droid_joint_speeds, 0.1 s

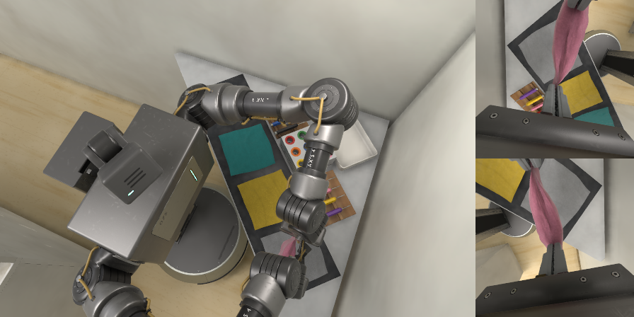R joints 122 9 -111 110 -65 24 100, 458 -69 1014, 1 0 -100, 100 0 1, 2. L joints 118 10 -106 109 -71 23 99, 457 64 1013, 1 1 -100, -100 0 -1, 3. Torso joints 693. Base. Camera 393 -97 1969, -19 30 -93, 91 41 -6

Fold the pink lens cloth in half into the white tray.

[0.04, 0.03, 0.04, 0.12, 0.00, -0.03, 0.09, 0.97, 0.03, 0.00, 0.05, 0.10, -0.01, -0.01, 0.11, 0.97, 0.000, 0.002, 0.000, 0.36]
